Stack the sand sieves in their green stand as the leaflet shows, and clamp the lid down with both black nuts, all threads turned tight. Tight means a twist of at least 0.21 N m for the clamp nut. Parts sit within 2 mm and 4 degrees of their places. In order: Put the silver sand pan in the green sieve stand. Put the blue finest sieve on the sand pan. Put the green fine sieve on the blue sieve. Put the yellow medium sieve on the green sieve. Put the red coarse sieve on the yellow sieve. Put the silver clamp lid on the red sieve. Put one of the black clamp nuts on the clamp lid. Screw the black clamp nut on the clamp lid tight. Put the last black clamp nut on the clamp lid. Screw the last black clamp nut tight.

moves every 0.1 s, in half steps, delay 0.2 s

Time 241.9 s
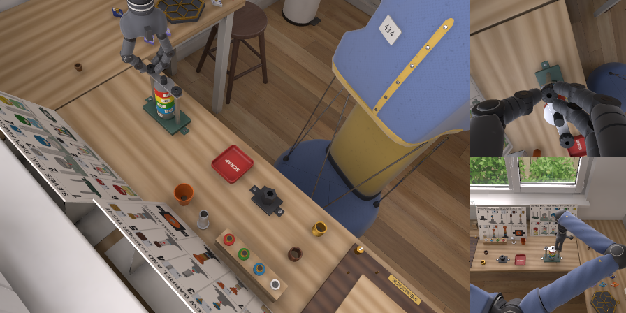C559 R460676423500600500597500524016t500480676i515518678m485519678e486564524

R504500502500594502500e496516504
R504498502502594502500
R504500500502594500500e496512502
R504500500500594500500
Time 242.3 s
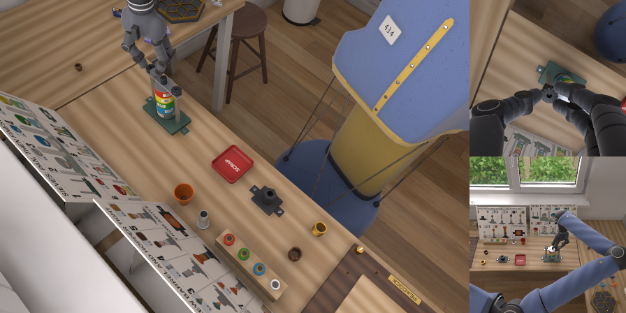C559 R460676423499600500588501453016t500480676i515518678m485519678e486567525

R504498500500594500500e498514506
R504500500500594500500
R504500500500596500500e496514504
R504500500500594500500
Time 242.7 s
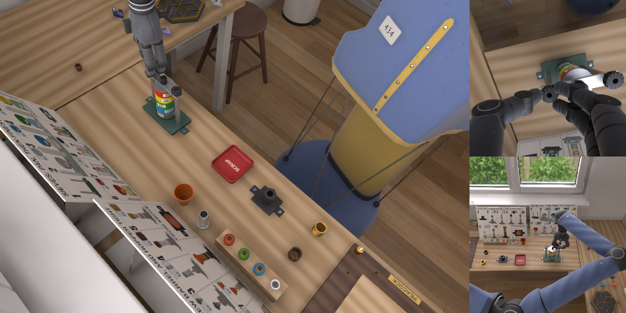C559 R460676423500600500526500403016t500480676i515519678m485519678e485570526

R504500498500590500500
R504498498500588500500e500502498
R504498498502590500500e506478494
R504498498502592502500e502488494
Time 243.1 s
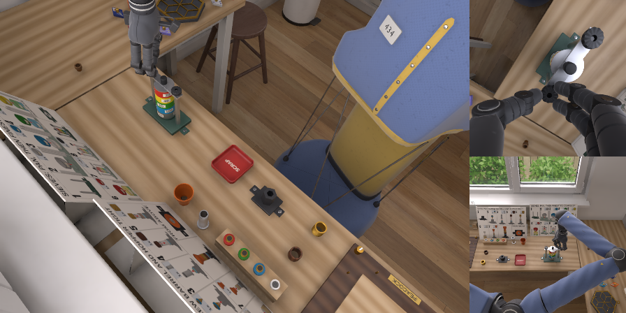C559 R460676423500600500457500410016t500480676i515519678m485519678e485571527

R504500498500592502500t500507497i500495498m500495498e500498500
R502500498500588500500t500502499i500498499m500498499e504484496
R502498498500572500500t500499500i500501500m500501500e504484496
R502498498500512502500t500498500i500502500m500503500
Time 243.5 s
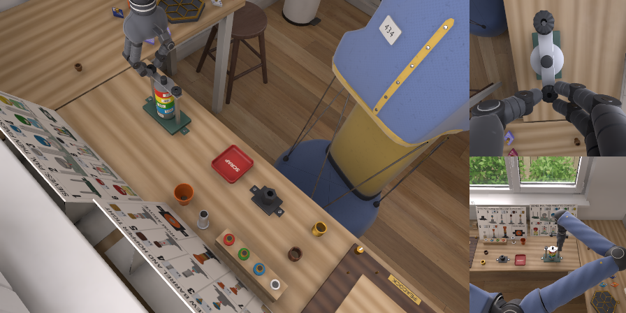C559 R461676423500600500413500451016t500480676i515519678m485519678e486567525

R502496500500450500500t500497500i500504500m500504500
R502494502500418500500e504492500
R502494500500408500500
R502494500500406500500e504488496
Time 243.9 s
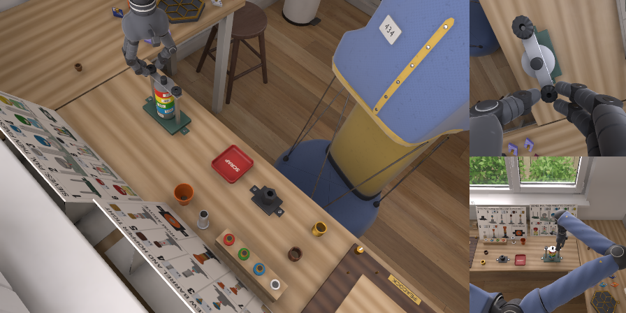C559 R460676423500600500415500447022t500477676i515522678m485522678e486565525

R502496498500406500500
R502496498500404500500t500499500e504490498
R500496500500404500500
R500494500500406498500e504488498
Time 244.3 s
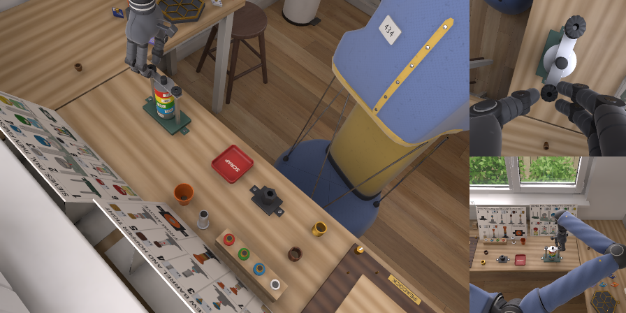C559 R460675423499600500472500404024t500476676i515523678m485523678e488562524

R502498500500410498500
R502498498500412500500
R500496498500412500500
R500496498500408500500
